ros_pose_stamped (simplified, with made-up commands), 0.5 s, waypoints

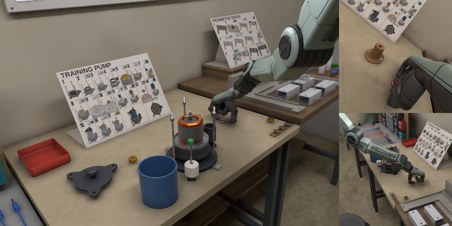R 672 -226 3, 0 0 -100, 99 15 0, 19, tips 22 30 129, 23 83 130, 8 52 89, -13 48 80. Base. Camera -97 508 516, 78 -48 -40, -54 -84 -6
pose: {position: {x: 0.6720, y: -0.2265, z: 0.0032}, orientation: {x: -0.654, y: -0.757, z: 0.001, w: 0.001}}
gripper: {position: 0.0190}
thumb: {thumb_x: 0.0224, thumb_y: 0.0296, thumb_z: 0.1287}
index: {index_x: 0.0231, index_y: 0.0832, index_z: 0.1304}
middle: {middle_x: 0.0080, middle_y: 0.0522, middle_z: 0.0891}
ring: {ring_x: -0.0134, ring_y: 0.0484, ring_z: 0.0796}
base: {forward: 0.0000, left: 0.0000, turn_left: 0.000}

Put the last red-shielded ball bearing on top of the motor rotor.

pose: {position: {x: 0.6721, y: -0.2267, z: 0.0016}, orientation: {x: -0.654, y: -0.757, z: 0.001, w: 0.001}}
gripper: {position: 0.0117}
thumb: {thumb_x: 0.0224, thumb_y: 0.0346, thumb_z: 0.1287}
index: {index_x: 0.0231, index_y: 0.0779, index_z: 0.1304}
middle: {middle_x: 0.0073, middle_y: 0.0522, middle_z: 0.0898}
ring: {ring_x: -0.0133, ring_y: 0.0484, ring_z: 0.0797}
